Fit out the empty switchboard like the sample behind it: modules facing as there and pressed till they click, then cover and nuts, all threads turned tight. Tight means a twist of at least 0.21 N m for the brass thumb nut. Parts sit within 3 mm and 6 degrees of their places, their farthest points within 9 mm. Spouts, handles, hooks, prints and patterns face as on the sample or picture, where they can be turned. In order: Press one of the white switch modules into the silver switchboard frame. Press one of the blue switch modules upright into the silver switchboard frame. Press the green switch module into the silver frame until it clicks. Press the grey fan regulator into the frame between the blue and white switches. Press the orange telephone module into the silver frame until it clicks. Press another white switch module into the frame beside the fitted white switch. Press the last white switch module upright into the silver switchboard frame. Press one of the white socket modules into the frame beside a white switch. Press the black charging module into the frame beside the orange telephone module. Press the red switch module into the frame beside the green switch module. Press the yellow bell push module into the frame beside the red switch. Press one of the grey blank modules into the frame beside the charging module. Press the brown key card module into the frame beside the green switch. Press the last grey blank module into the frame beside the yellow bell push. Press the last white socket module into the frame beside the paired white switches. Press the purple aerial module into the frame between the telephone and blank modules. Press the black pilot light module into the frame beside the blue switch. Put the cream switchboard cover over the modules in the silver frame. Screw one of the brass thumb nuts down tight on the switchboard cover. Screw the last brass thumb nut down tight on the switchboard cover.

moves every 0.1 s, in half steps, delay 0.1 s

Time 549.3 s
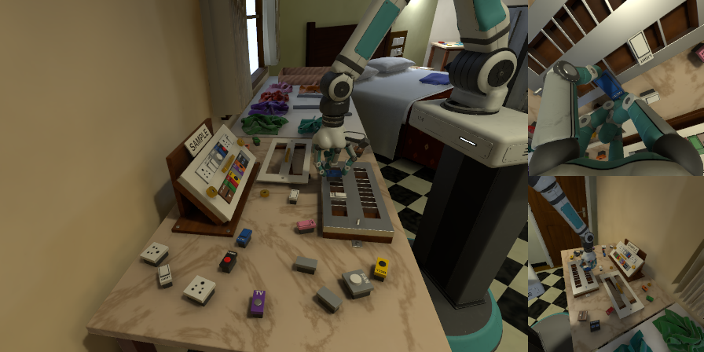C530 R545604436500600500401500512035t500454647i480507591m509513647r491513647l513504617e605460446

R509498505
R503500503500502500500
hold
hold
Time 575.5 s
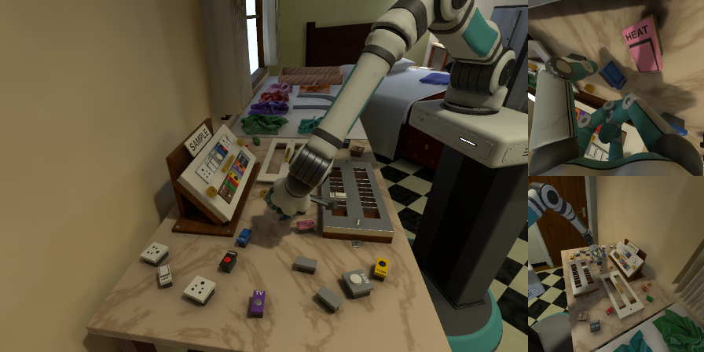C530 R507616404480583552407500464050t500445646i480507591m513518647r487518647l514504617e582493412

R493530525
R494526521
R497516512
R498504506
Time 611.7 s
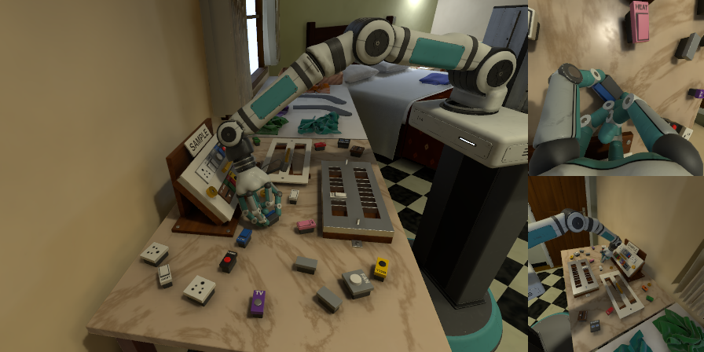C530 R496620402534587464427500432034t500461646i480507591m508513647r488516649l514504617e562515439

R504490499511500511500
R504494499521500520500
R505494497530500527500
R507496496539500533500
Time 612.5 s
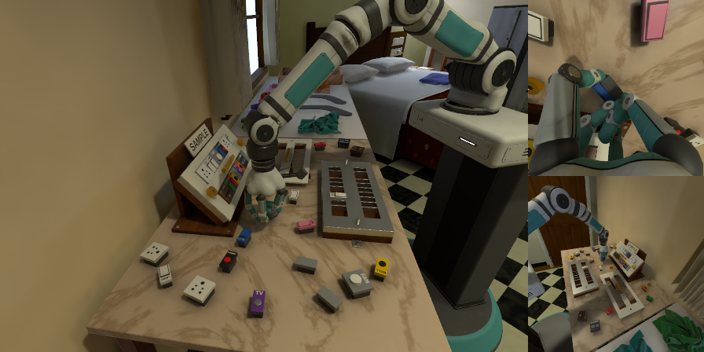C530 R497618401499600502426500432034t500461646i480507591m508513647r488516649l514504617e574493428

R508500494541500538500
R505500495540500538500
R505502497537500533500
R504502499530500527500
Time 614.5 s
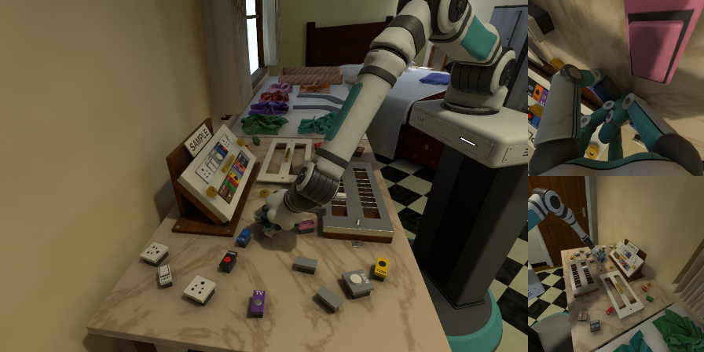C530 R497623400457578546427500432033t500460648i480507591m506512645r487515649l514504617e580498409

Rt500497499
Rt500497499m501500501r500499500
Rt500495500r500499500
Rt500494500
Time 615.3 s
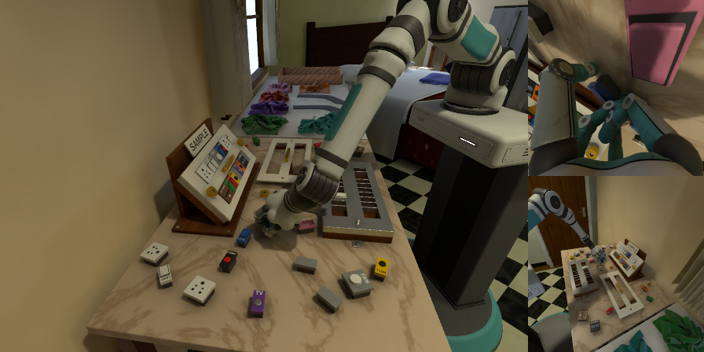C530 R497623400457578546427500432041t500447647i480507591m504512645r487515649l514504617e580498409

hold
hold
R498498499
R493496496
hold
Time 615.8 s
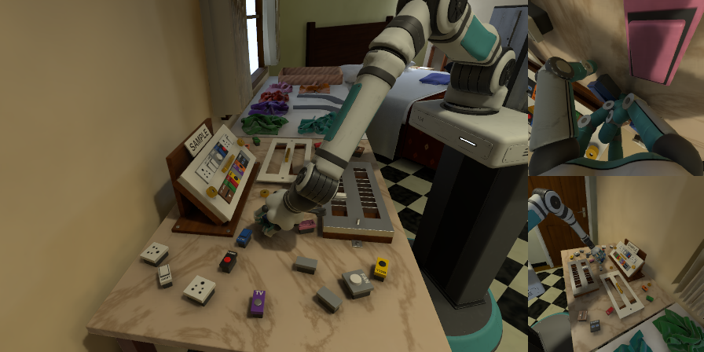C530 R497623400457578546427500432042t500445647i480507591m505511645r487515649l514504617e580498409

hold
R502496501
hold
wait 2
R504488499
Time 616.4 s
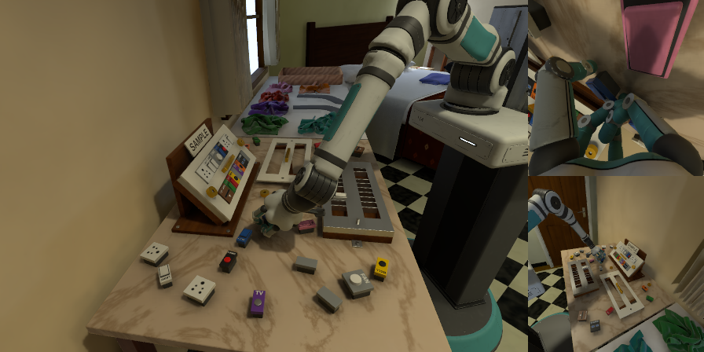C530 R496623399457578546427500432043t500445647i480507591m506512645r487515649l514504617e580499409

R508478494
R511466491
R513462489497502497500
R512462493483502485500
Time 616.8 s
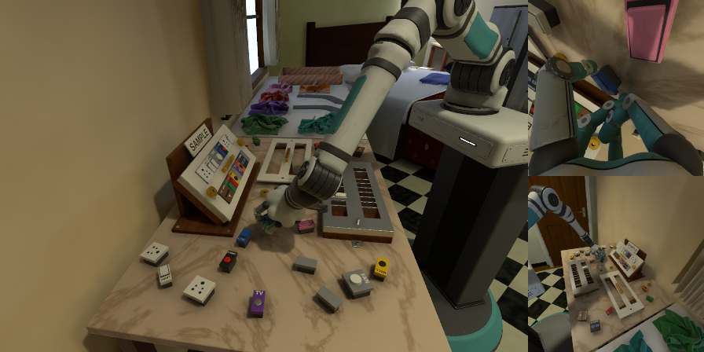C530 R498618397457578546427500432043t500445647i480507591m506512646r487515649l514504617e582496409

R509468496469500471500t500501500
R502478501460500462500
R498492506457500459500
R496500507455500459500
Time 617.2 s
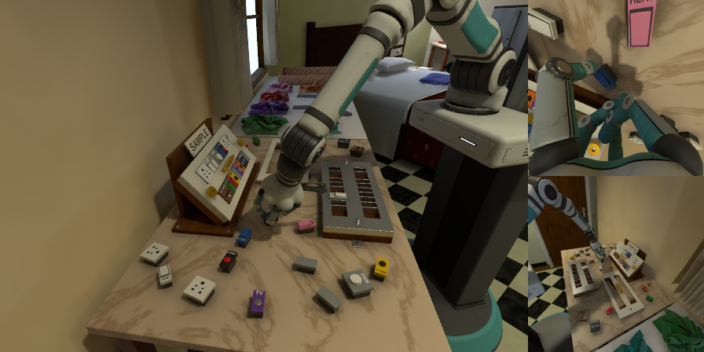C530 R500613396477594526426501432043t500445647i480507591m506512646r487515649l514504617e583488416

R494502507457500461500
R495500505469500475500
R498498501486500490500
hold
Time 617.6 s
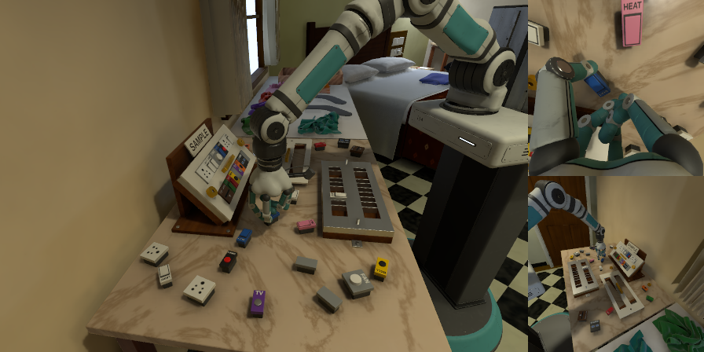C530 R499613396499600501426500432043t500445647i480507591m506512646r487515649l514504617e577490426

R503498503
hold
R495498509
R488498515500502500500
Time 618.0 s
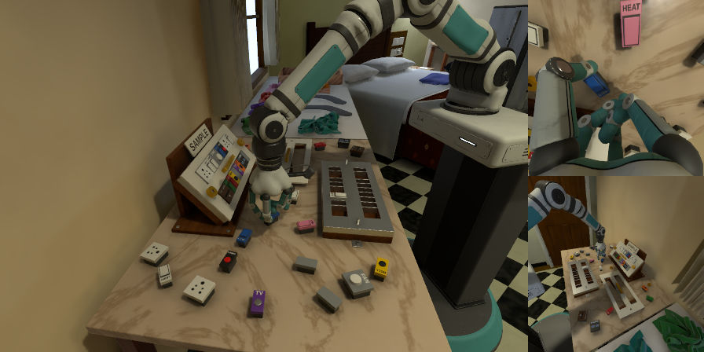C530 R499613396500600500426500432043t500445647i480507591m506512646r487515649l514504617e576491426

R480496521500504500500
R477494525500504500500
R485496519
R495498509
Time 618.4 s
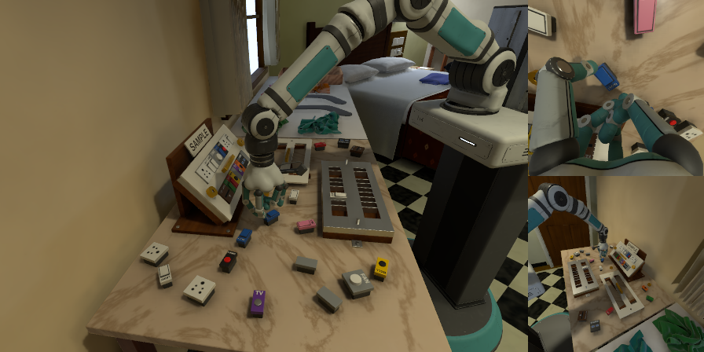C530 R495613400500600500425501434043t500445647i480507591m506512646r487515649l514504617e574493428

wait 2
Rt500496500m502499501r503499499
Rr504498499
hold
Rr502497499
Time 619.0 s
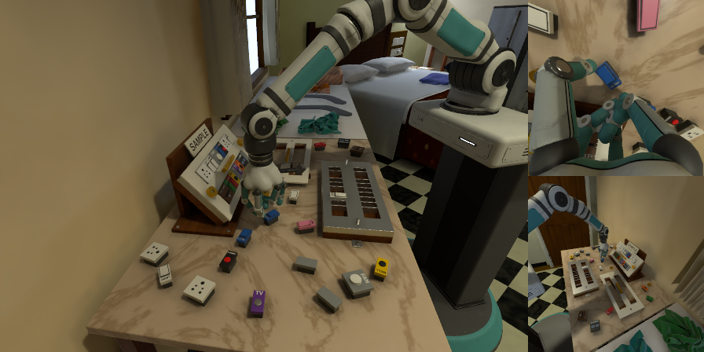C530 R494613401500600501425501434043t500443647i480507591m508512646r489514648l514504617e574493428

Rt500499500
hold
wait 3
R499514502
R499528504498502501500
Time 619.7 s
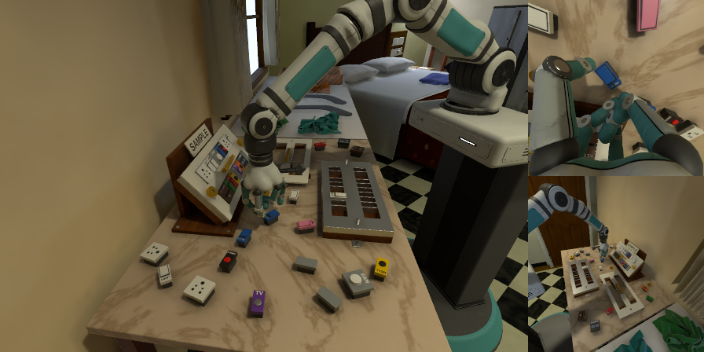C530 R494613401500600501425501434042t500441647i480507591m508511647r491512647l514504617e574493428

R501526504
R501516504500500500500
R501508502
hold
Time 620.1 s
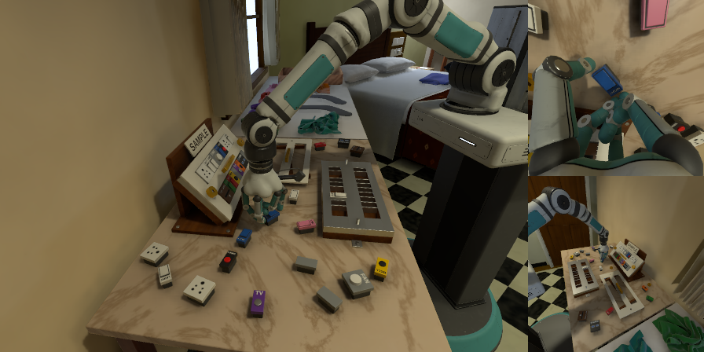C530 R494618401500600500424500435042t500441647i480507591m508511647r491512647l514504617e572496428

hold
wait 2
Rt500507500
hold
Rt500507500
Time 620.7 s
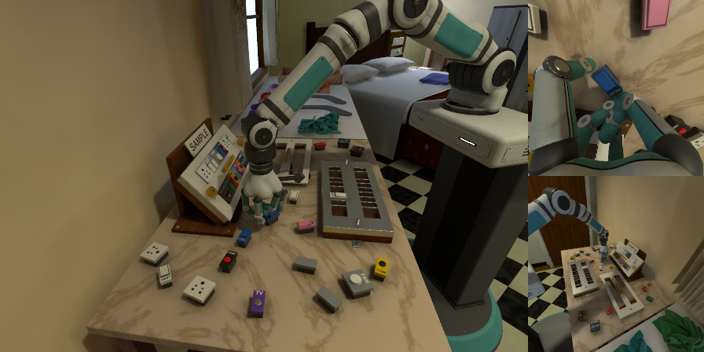C530 R494619401500600500424500435041t500442647i480507591m508511647r491512647l514504617e572496428

Rt500506500
Rt500506500
Rt500505500
Rt500507499m501500500
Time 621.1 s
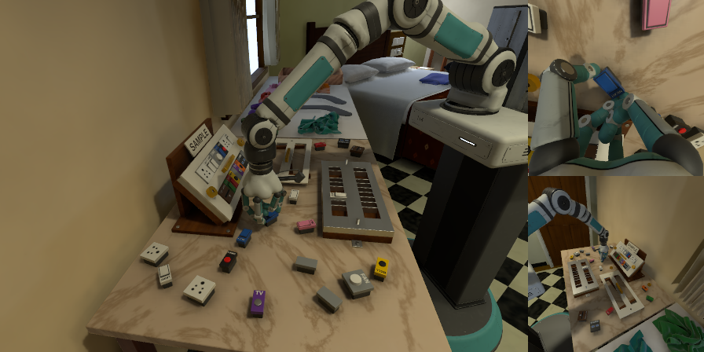C530 R494619401500600500424500435036t500451647i480507591m508512647r491512647l514504617e572496428

Rr501499499
Rt500507499m501499499
Rm501497499
Rt500507499r500496499
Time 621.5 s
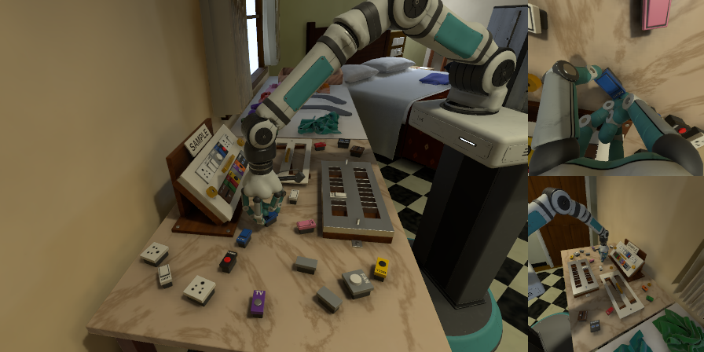C530 R494619401500600500424500435036t500454647i480507591m509513647r492513647l514504617e572496428

Rm500496499r500495498
R503496503500502500500t500503500m500498500r500497499l501501498
R516490511500506500500t500502500r500498499
R533480523500514500500
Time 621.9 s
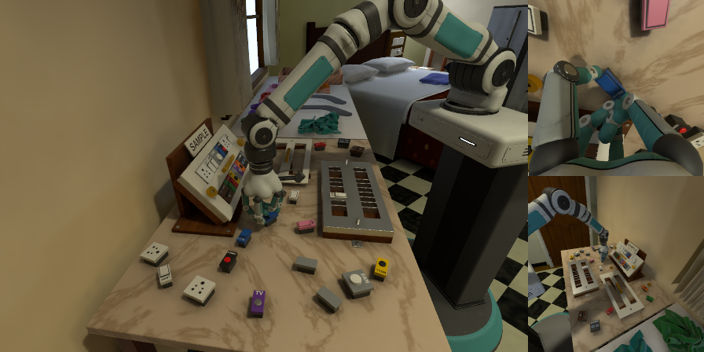C530 R494618401500600500424500436036t500453647i480507591m509513648r492513647l514504618e572496428

R559464543500528500500m500499499
R583452560500540500500r500499500
R601448571500546500500
R610450575500550500500
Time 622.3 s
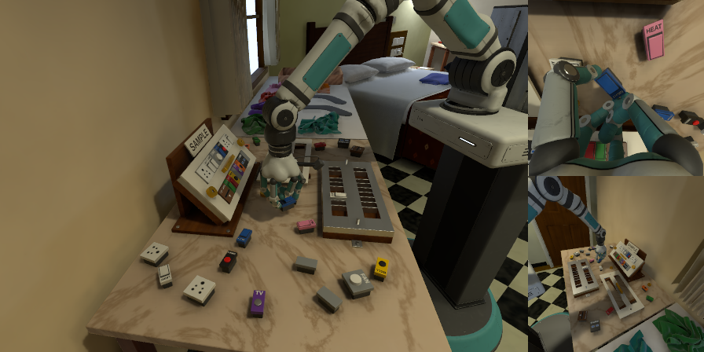C530 R509610411500600500410500456037t500453647i480507591m509513647r492514648l513504618e580482433

R612462576500552500500
R610476575501552498500
R604490574501550498500
R594498565501544498500
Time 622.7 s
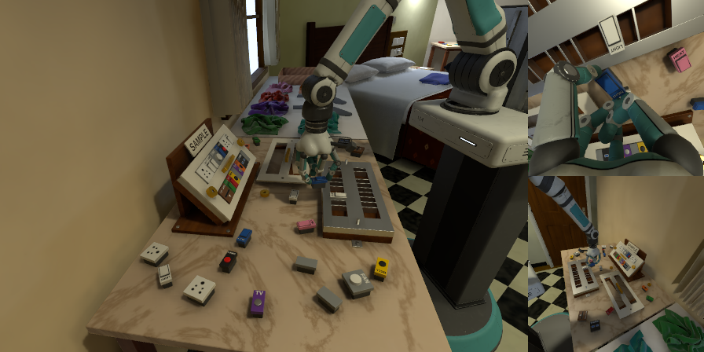C530 R533603428499600500400499494037t500453647i480507591m509513647r492514648l513504618e597465442

R568500546501530498500
R540500527501518498500
R519500513501510498500
hold
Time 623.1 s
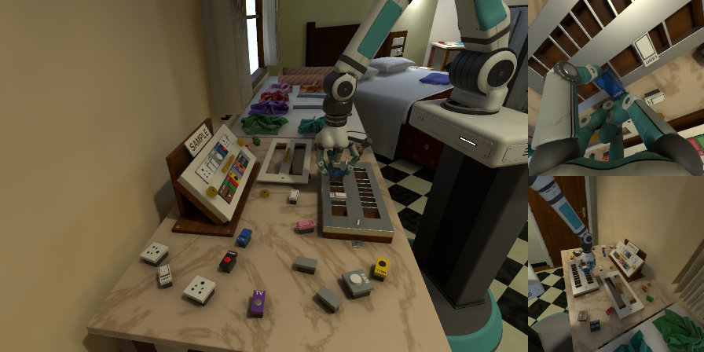C530 R546604437500600500401500515037t500453647i480507591m509513647r492514648l513504618e606459447

R501498502
hold
hold
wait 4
R503504505499502502500
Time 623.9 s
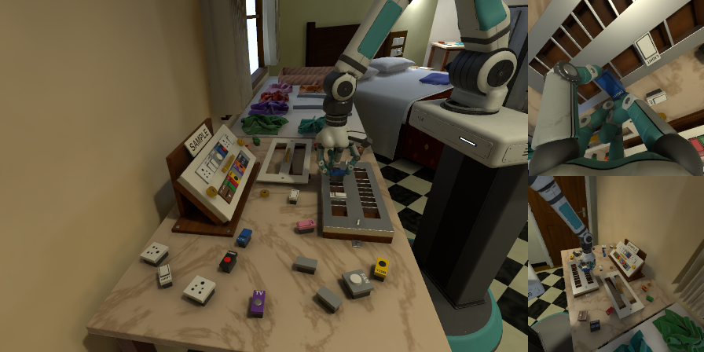C530 R546604437500600500401500515037t500453647i480507591m509513647r492514648l513504618e606459447

R504510507499504502500
R503518505
R501520502502502501500
R501516502
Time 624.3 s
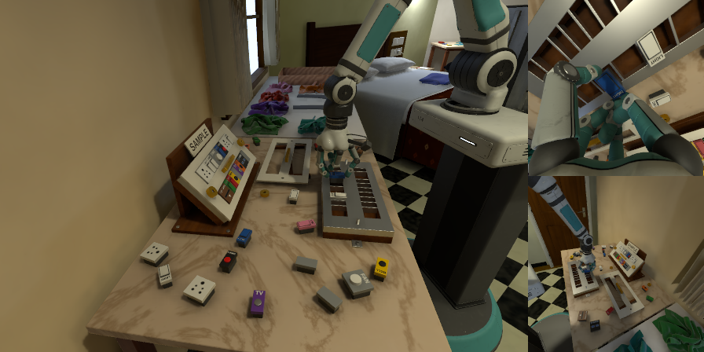C530 R547607438500600500401500517037t500453647i480507591m509513647r492514648l513504618e604460447

R501512502
hold
hold
hold
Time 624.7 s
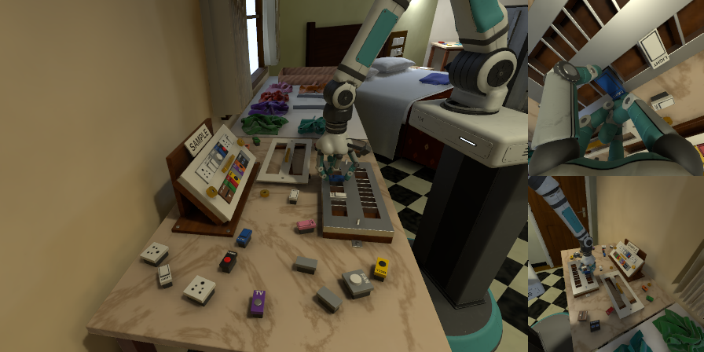C530 R547609438500600501402499518036t500453647i480507591m509513647r492514648l513504618e602461446

hold
R500500500t500502500
hold
R501500502
R501500502
hold
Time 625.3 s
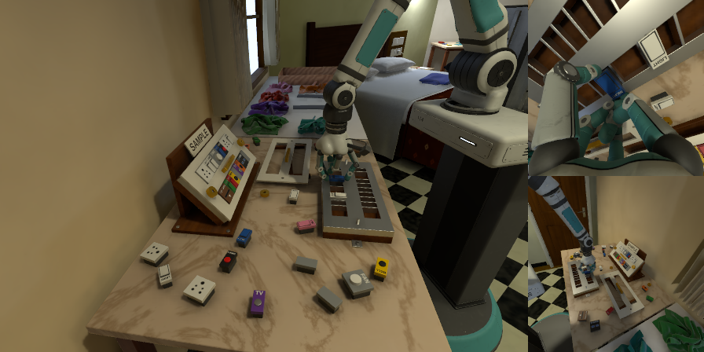C530 R547609438500600501402499518037t500453648i480507591m509513647r492513648l513504618e602461446

Rt500502500
Rt500497500r499498499
hold
Rt500497500r500498499
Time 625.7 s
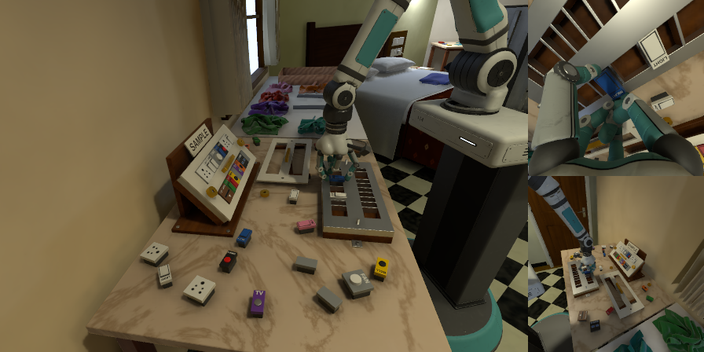C530 R547609438500600501402499518037t500452648i480507591m509513647r492513647l513504618e602461446

Rt500497500
Rt500497500
Rt500497500m499499500
hold
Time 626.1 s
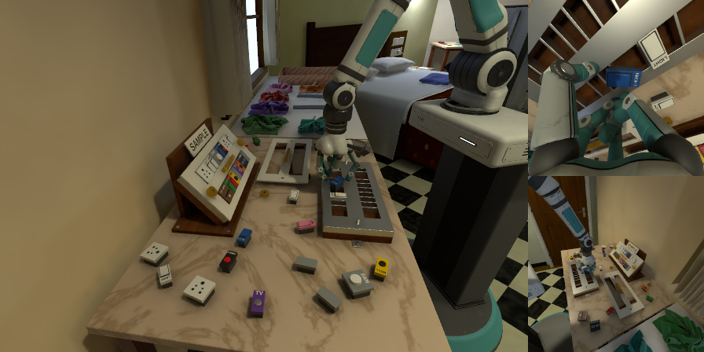C530 R547609438499600501402499518039t500447648i480507591m509512647r491511647l513504618e602461446

hold
Rt500499500
hold
Rt500499500
Rt500499500
hold
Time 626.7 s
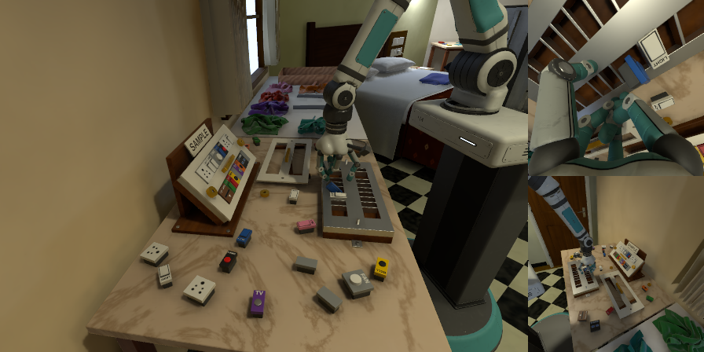C530 R547609438500600501402499518040t500445648i480507591m508511647r491511647l513504618e602461446

hold
Rt500503500
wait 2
Rt500503500
hold
Rt500503500
Rt500503500
hold
Rt500503500
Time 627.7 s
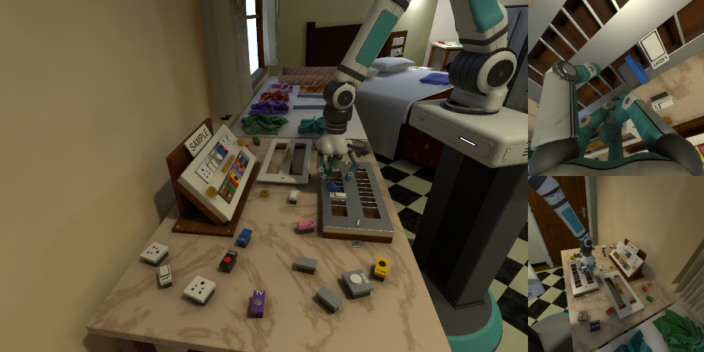C530 R547609438499600501402499518035t500451648i480507591m508511647r491511647l513504618e602461446

Rt500503500
hold
Rt500502500
Rt500503499l503501496
R502488501
R502480501
R502478501500494500500t500501499
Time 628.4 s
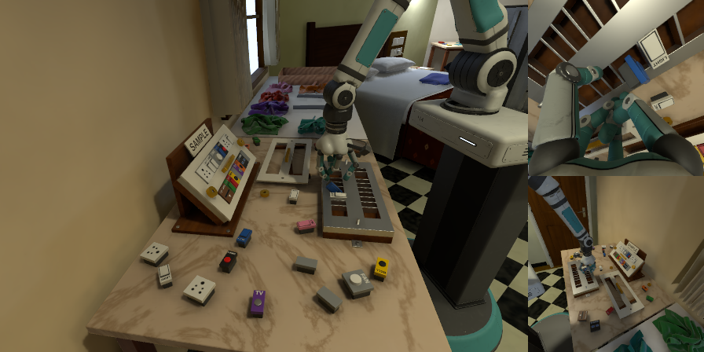C530 R547609437500600501402499518032t500456647i480507591m508511647r491511647l514504617e603461446

R501480498500484500500
R500474494500468500500
R499468487502450501500
R500474484504436501500
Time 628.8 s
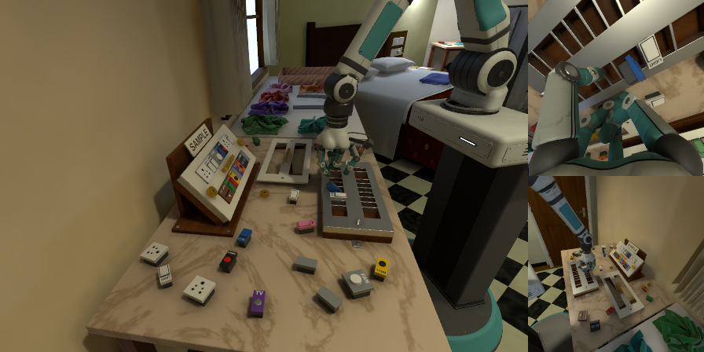C530 R546604437499600501400499504031t500457646i480507591m508511647r491511647l514504617e606459446

R501484482504426501500
R501492482504424501500
R501496482504424501500
R501498482504422501500
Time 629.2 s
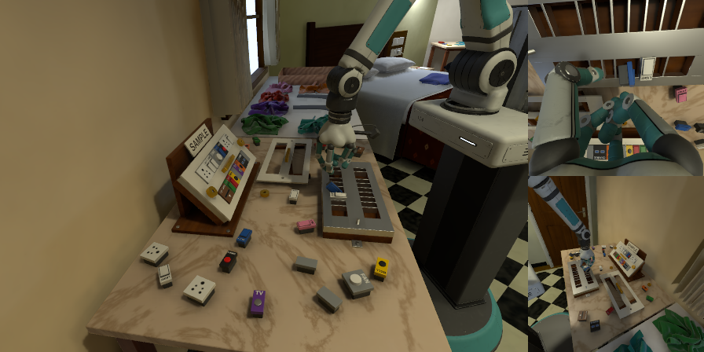C530 R546600432497600503412499452031t500457646i480507591m508512647r491511647l514504617e610458445

R501500482503422503500
R501502482501424502500
R501504482501424502500
R500506484501432504500
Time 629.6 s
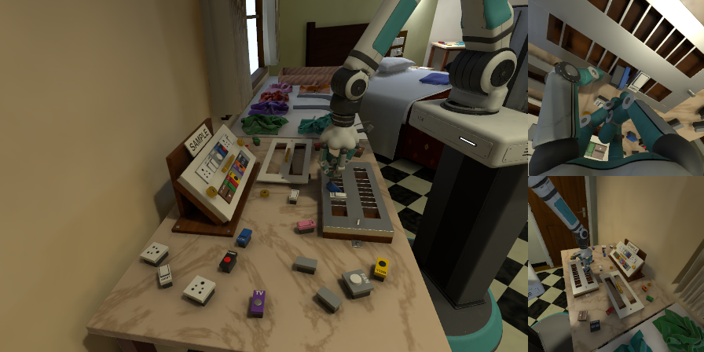C530 R546600428494600503454500411031t500457646i480507591m508511647r491511647l514504617e610457443

R502510486499442504500
R502508492499462502500
R501506498499480502500
R500502500499492502500
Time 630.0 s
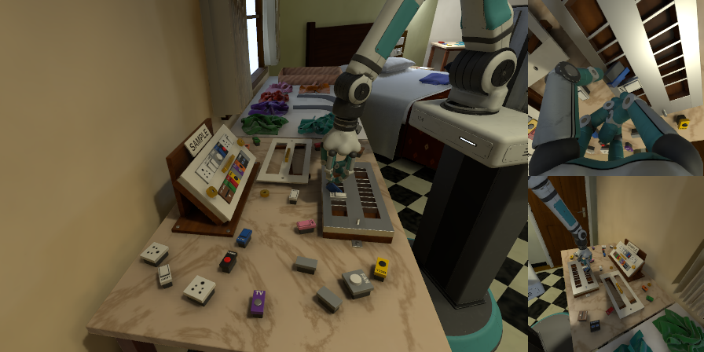C530 R546602424491600500496500400031t500457646i480507591m508512647r491511647l514504617e609458442

R501498502500498500500
hold
hold
hold
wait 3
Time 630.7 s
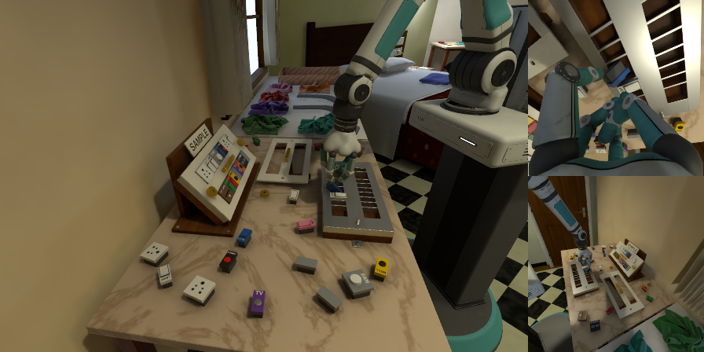C530 R546603424491600500500500400031t500457646i480507591m508512647r491511647l514504617e609458442

hold
R499516502
R499532502
R499530502
R499520502
